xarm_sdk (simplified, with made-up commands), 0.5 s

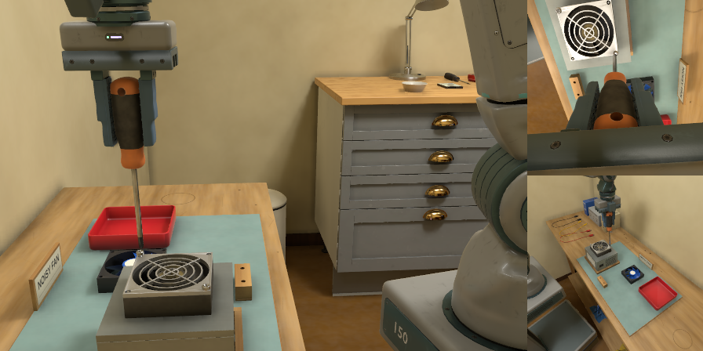R 491 -141 278, -1 -2 -100, 96 -27 0, 32. Camera 504 438 408, -27 -91 -30, -96 28 0
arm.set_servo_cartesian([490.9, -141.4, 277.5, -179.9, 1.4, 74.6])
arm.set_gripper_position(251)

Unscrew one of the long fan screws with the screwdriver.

arm.set_servo_cartesian([493.9, -144.3, 271.6, -180.4, 1.5, 26.4])
arm.set_gripper_position(174)
